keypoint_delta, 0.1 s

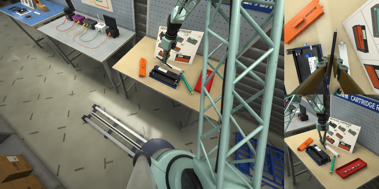R 221 666 748, 0 100 1, 76 -1 65, 11. Camera 760, 0 88 48, 100 0 0

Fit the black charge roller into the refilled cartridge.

R495477466513500508495500496
